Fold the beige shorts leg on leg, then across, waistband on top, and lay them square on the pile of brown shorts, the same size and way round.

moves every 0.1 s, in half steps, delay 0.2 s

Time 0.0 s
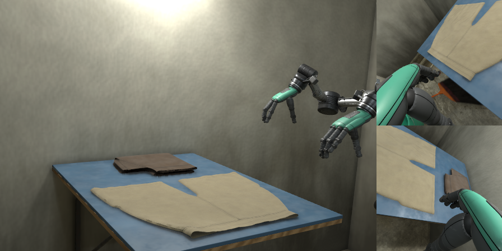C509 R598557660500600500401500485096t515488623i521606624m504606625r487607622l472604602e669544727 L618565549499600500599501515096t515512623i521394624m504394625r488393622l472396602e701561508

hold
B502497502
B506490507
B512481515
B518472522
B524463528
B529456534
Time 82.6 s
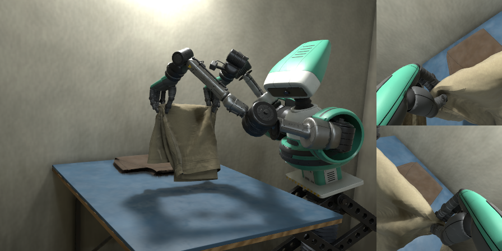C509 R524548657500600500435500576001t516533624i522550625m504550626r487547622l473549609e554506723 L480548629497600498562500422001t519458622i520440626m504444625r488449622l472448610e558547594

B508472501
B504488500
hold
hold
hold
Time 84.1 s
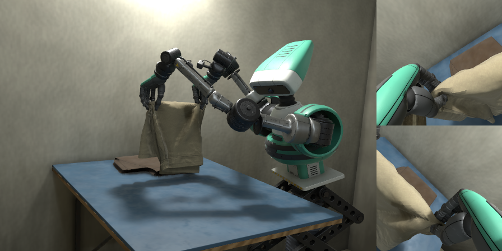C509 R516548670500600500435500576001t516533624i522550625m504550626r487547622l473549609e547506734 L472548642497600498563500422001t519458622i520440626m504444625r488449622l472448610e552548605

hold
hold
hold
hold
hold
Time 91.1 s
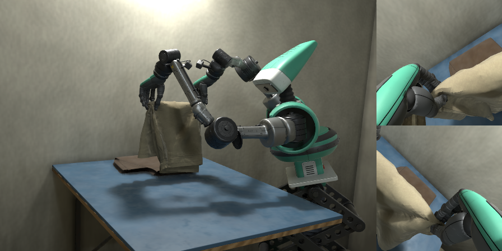C509 R516548671500600500436500577001t516533624i522550625m504550626r487547622l473549609e573510726 L471548644497600498562500421001t519458622i520440626m504444625r488449622l472448610e533564602

R501500483 L504500476500496500500 B499500488
R501498483500496500500 L504500476500496500500 B499500490
R501498487 L504498481 B500500492
R503498491500498500500 L504496488500498500500 B500500493
R502498492500498500500 L502498492500498500500 B500500495
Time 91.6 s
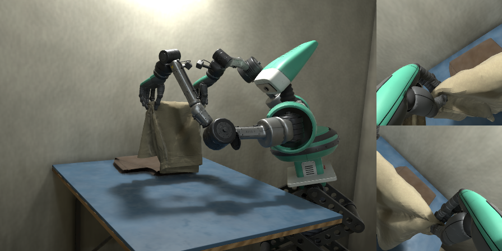C509 R516548671500600500436500577001t516533624i522550625m504550626r487547622l473549609e575510725 L471548644497600498562500421001t519458622i520440626m504444625r488449622l472448610e532565602

L501498494 B499500497
hold
R502498499
L502498499
hold
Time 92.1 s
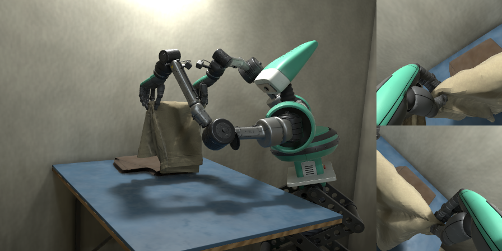C509 R516548671500600500436500577001t516533624i522550625m504550626r487547622l473549609e576511725 L471548645497600498561500421001t519458622i520440626m504444625r488449622l472448610e531565602

hold
hold
hold
hold
hold
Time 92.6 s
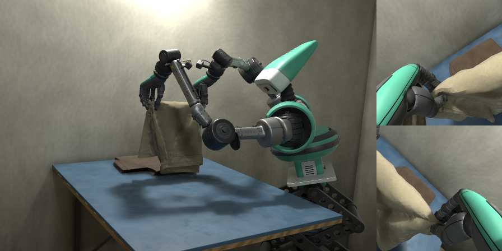C509 R516548671500600500436500577001t516533624i522550625m504550626r487547622l473549609e576511725 L471548644497600498561500421001t519458622i520440626m504444625r488449622l472448610e531565602

hold
hold
hold
hold
hold
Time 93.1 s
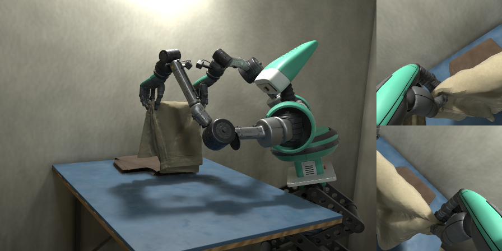C509 R516548671500600500436500577001t516533624i522550625m504550626r487547622l473549609e576511725 L471548644497600498561500421001t519458622i520440626m504444625r488449622l472448610e531565602

hold
hold
hold
hold
R498506504 L499506503
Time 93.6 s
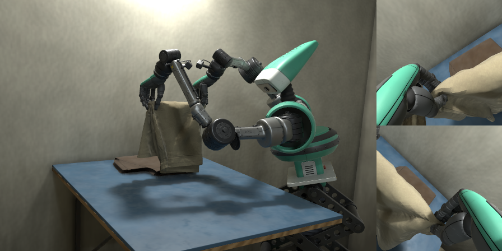C509 R516548671500600500436500577001t516533624i522550625m504550626r487547622l473549609e576511725 L471548645497600498561500421001t519458622i520440626m504444625r488449622l472448610e531565602

R495514508 L496514505e503504491
R495518510 L494518509e504502488
R495516510e488510515 L494516509e503502491
R493516512e484514515 L494516509e504504495
R495518510e484514515 L494518509
R495518510 L494520509
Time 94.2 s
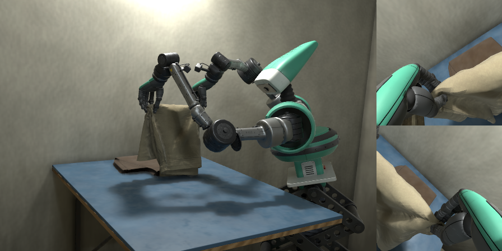C509 R514552673500600500436500577001t516533624i522550625m504550626r487547622l473549609e573513728 L470552646497600498561500421001t519458622i520440626m504444625r488449622l472448610e532566600

R493518512 L494520509
R493520512 L495520510
R495520510 L495518510
R496522512 L495520510
R496522512 L496522512
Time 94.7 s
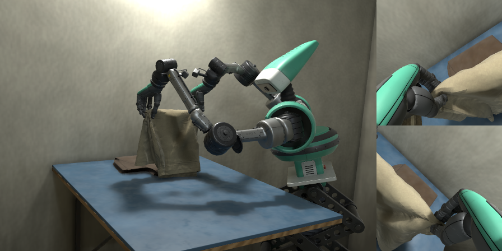C509 R512558676500600500436500577001t516533624i522550625m504550626r487547622l473549609e571515731 L468558649497600498561500421001t519458622i520440626m504444625r488449622l472448610e533569600

R493524512 L496524512
R493526512e485518514 L493526512
R494526513e481526519 L493526512
R494526513e485522517 L493526512
R494526513 L494526513
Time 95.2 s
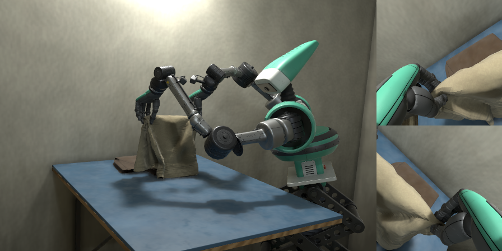C509 R511565679500600500436500577001t516533624i522550625m504550626r487547622l473549609e568519736 L466565652497600498561500421001t519458622i520440626m504444625r488449622l472448610e533573601

R494524513 L494522513
R494520513 L494520513
R493516514 L491518515
R490514518 L490514518
R490512521e492514517 L490510521
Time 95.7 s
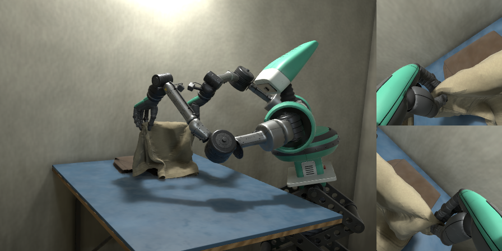C509 R509571683500600500436500577001t516533624i522550625m504550626r487547622l473549609e566522739 L464571655497600498561500421001t519458622i520440626m504444625r488449622l472448610e533576602

R489510524e491516520 L488508522
R487508525 L487506525
R486506526 L486506526
R486506526 L486506526
R487506528 L485508529
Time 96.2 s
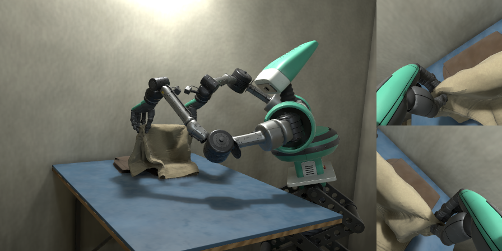C509 R505574689500600500436500577001t516533624i522550625m504550626r487547622l473549609e565524744 L461574661497600498561500421001t519458622i520440626m504444625r488449622l472448610e531576607

R485506529 L485506529
R485508529 L485508529
R485510529 L486508526
R486510526 L486510526
R486512526 L486510523
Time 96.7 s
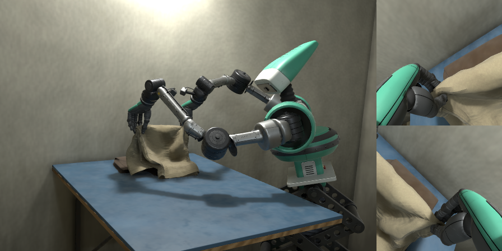C509 R501577696500600500436500577001t516533624i522550625m504550626r487547622l473549609e565526749 L457577669497600498561500421001t519458622i520440626m504444625r488449622l472448610e529575613

R486514526 L487514525
R486514526 L486514526
R487514528 L486516526
R487516528 L486516523
R486518526 L487516525
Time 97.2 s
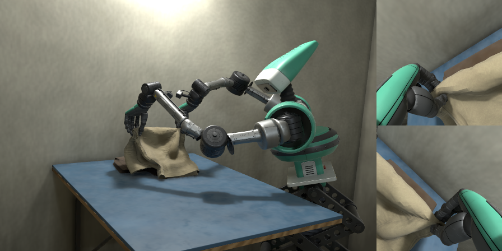C509 R497580703500600500436500577001t516533624i522550625m504550626r487547622l473549609e564528753 L453580676497600498561500421001t519458622i520440626m504444625r488449622l472448610e528574619

R486518526 L488516522
R487518525 L488516522
R489518524e495518515 L488518522
R488518522 L488518522
R488518522 L490518521
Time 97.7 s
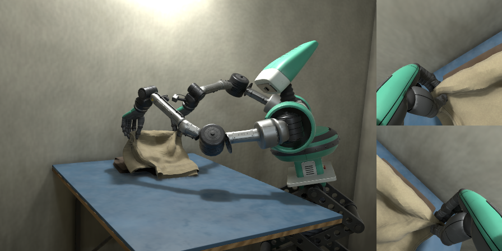C509 R493585710500600500436500577001t516533624i522550625m504550626r487547622l473549609e564531757 L449586682497600498561500421001t519458622i520440626m504444625r488449622l472448610e527574624

R490520521 L491520520
R491520520 L490520518
R490522518 L490520518
R490522518 L489520519
R492520517 L490520518
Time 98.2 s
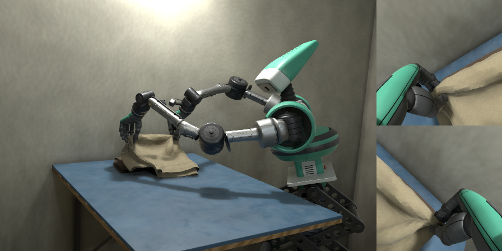C509 R490591716500600500436500577001t516533624i522550625m504550626r487547622l473549609e564535760 L446591687497600498561500421001t519458622i520440626m504444625r488449622l472448610e527574629

R492520517 L492520517
R493518514 L493518514
R494516513 L494516513
R494516513 L493514512
R493514512 L495516510
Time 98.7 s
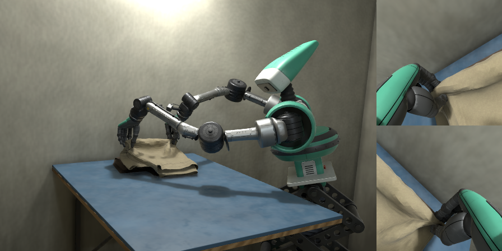C509 R487597720500600500436500577001t516533624i522550625m504550626r487547622l473549609e563537762 L443597692497600498561500421001t519458622i520440626m504444625r488449622l472448610e527574633

R495512510 L495512510
R495512510 L495512510
R497512509 L494510509
R497512509 L495512508
R497510507 L497510507
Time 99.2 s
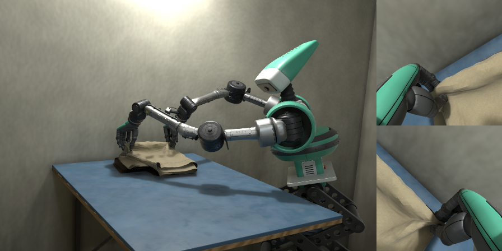C509 R486601723500600500436500577001t516533624i522550625m504550626r487547622l473549609e563539763 L442601694497600498561500421001t519458622i520440626m504444625r488449622l472448610e527573637

R497508507 L497508507
R498504504 L498504504
hold
R502500499 L500498500500498500500
hold
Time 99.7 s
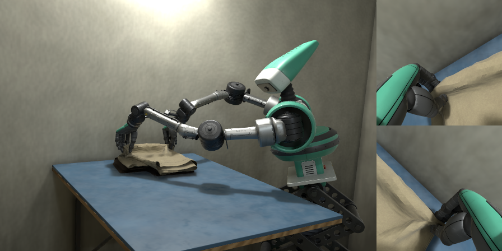C509 R485603724500600500436500577001t516533624i522550625m504550626r487547622l473549609e563540763 L441603696497600498561500421001t519458622i520440626m504444625r488449622l472448610e528573638

hold
hold
hold
R501498502
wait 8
R499500503 L499500503
R499502506503500501500 L499502506
R498502508 L498502508501500502500
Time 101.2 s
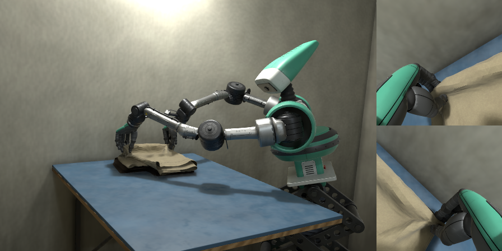C509 R485603724500600500436500577001t516533624i522550625m504550626r487547622l473549609e563540763 L441603696497600498562500421001t519458622i520440626m504444625r488449622l472448610e528573639

R497502507 L497502507
R497502507501500502500 L499502506
R499504506 L499502506501500502500
R500504507 L497502507
R498502508501500502500 L497502507
